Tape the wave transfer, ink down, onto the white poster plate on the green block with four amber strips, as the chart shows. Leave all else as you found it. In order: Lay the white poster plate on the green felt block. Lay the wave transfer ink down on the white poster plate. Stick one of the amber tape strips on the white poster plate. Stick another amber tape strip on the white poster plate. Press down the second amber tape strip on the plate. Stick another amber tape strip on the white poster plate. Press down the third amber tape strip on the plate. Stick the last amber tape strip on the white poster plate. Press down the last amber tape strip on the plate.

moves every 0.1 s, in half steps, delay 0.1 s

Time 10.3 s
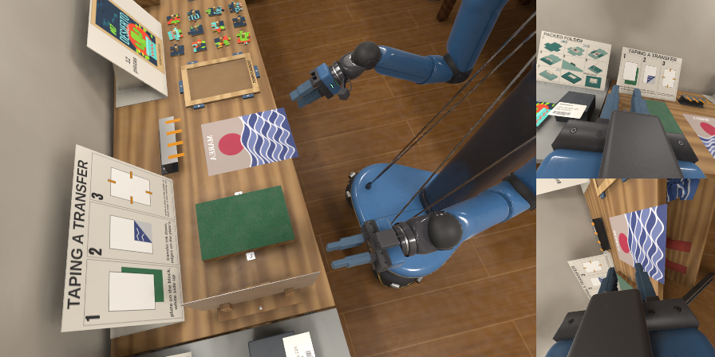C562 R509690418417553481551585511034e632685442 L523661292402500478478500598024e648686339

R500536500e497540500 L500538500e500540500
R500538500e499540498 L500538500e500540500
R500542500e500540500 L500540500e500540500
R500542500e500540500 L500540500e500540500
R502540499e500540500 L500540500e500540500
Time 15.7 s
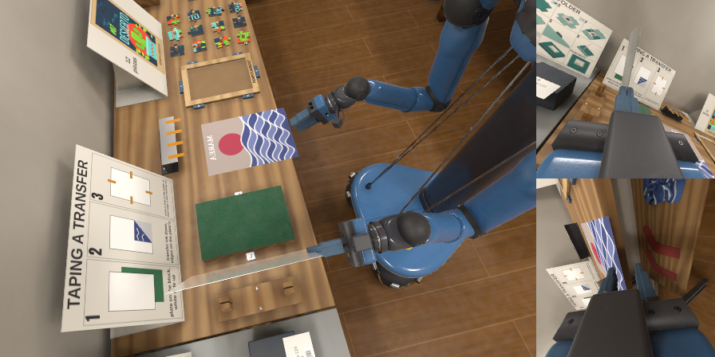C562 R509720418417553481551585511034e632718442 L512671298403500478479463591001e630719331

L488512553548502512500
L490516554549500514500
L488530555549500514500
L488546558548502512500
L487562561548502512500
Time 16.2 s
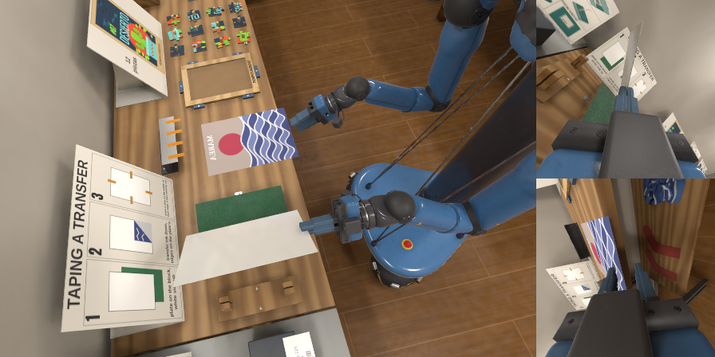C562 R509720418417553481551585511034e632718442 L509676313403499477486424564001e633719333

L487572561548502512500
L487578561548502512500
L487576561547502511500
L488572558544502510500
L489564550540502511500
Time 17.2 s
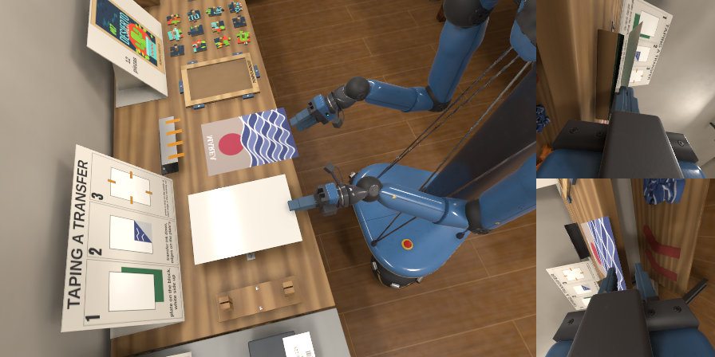C562 R509720418417553481551585511034e632718442 L503707338402500478500400500001e638719334

hold
hold
hold
L500494497
hold
hold
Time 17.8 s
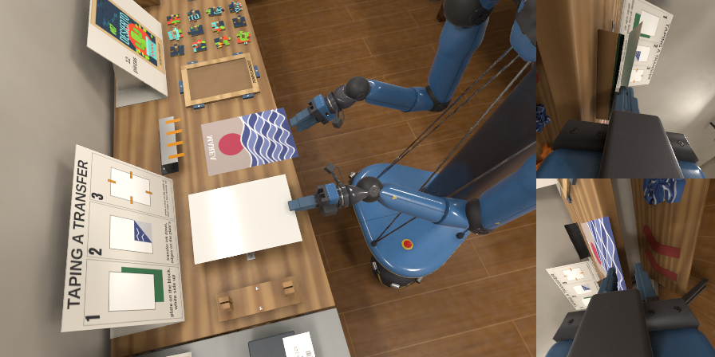C562 R509720418417553481551585511034e632718442 L503707338402500478500400500001e638719334

hold
L502504499501498502500
L500510497
L500514497
L502516496
L502514496498498501500
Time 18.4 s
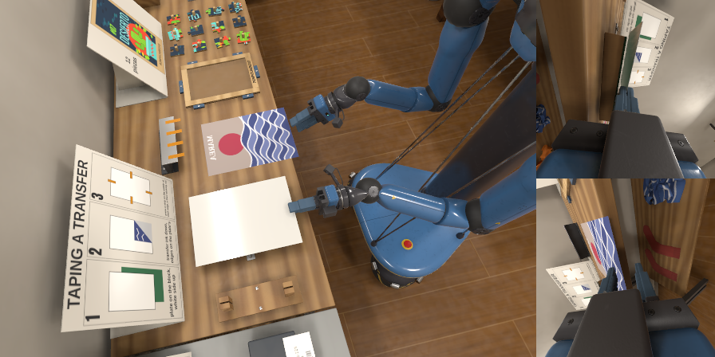C562 R509720418417553481551585511034e632718442 L503710338403500478500400499001e638719334

L502510496500498500511
L502506499
hold
L500500500
hold
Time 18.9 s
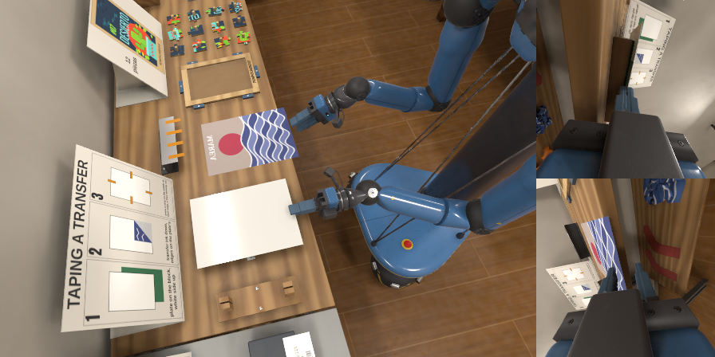C562 R509720418417553481551585511034e632718442 L504712337403500477500400499007e639719334

hold
L503500500
L515500504
L529498506
L535498507
L533500508
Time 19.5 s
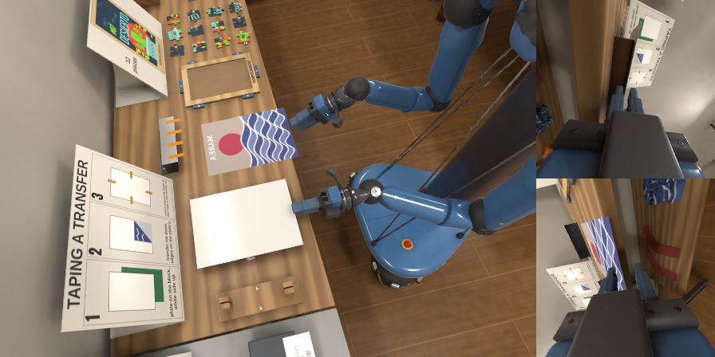C562 R509720418417553481551585511034e632718442 L507712338403500477500400499011e641719334

L521498505
hold
hold
hold
L500500500
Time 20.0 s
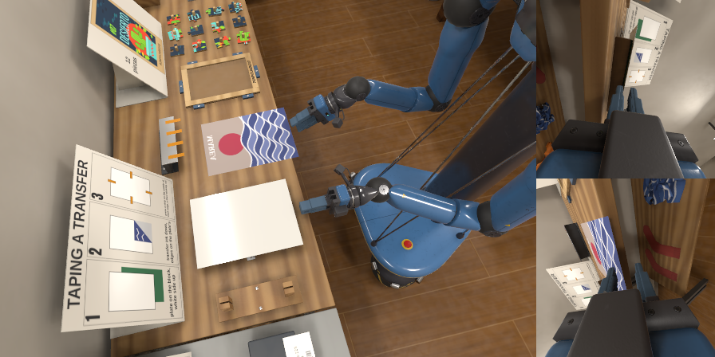C562 R509720418417553481551585511034e632718442 L511712339403500477500400499011e646719332

hold
R497498492
R492498481502500499500
R485498476
R479496481
R475498486
R476500490
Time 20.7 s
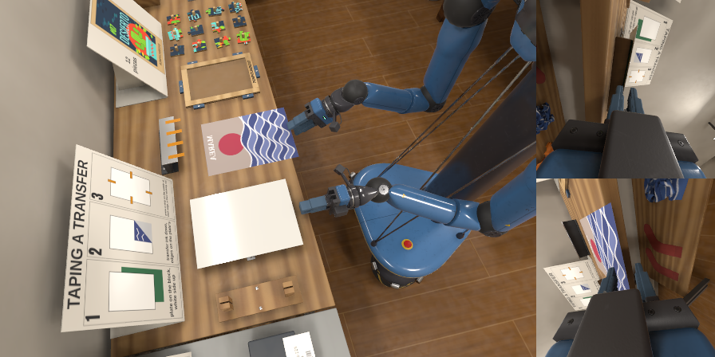C562 R506720413417553482552585512034e627718442 L511712339403500477500400499011e646719332

R484500494
R492498499
hold
hold
R502500499500498500466
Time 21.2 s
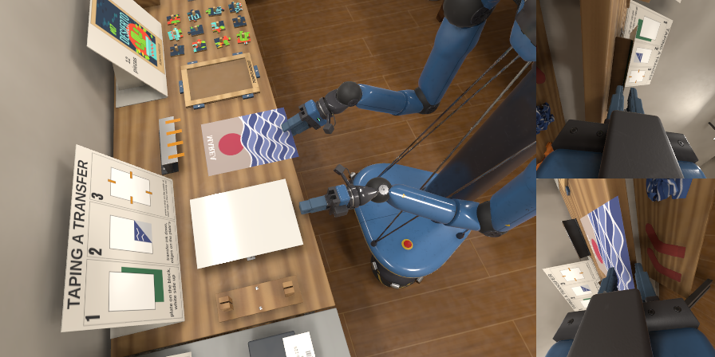C562 R502720412417553481552585512034e622719441 L511712339403500477500400499011e646719332

hold
hold
hold
hold
hold
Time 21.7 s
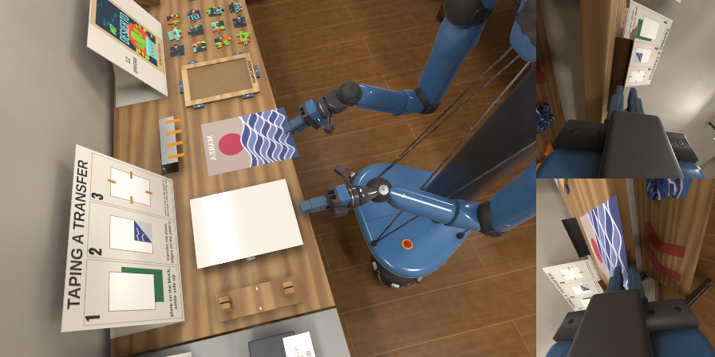C562 R502720412418553481552585512006e623719441 L511712339403500477500400499011e646719332

hold
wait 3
R489482498500502497500 L504486485
R478460496501502494500 L508472463497498500512
R463436492501500494500 L509464437495494496500
R450418489501500492500 L507458417491488491500
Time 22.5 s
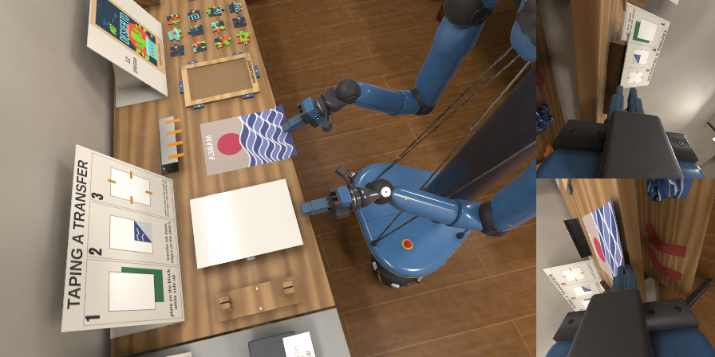C562 R500716412418555482553584512002e617719440 L512709335403500476500400500011e647719332

R447410488503500490500 L503464404484480484500
R447408488503500490500 L499476400477476475500
R445410488501500492500 L502482400474478467500
R444410484500502490500 L507484407474482464500
R443412479502502489500 L513486415475488461500
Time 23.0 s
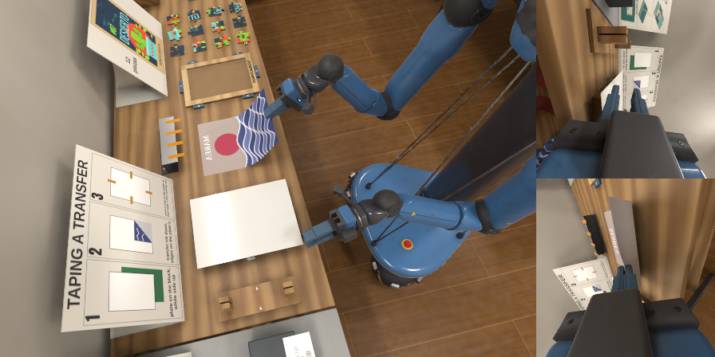C562 R486692409423561482560579514002e584714432 L513701309409512459480403515023e642719334

R443414475503500490500 L514488423474494460500
R440418472502500489500 L517486434475502459500
R438420468503500488500 L518484446475510459500
R437422464503500488500 L519484457475516461500
R439424463503500488500 L520482463476520463500
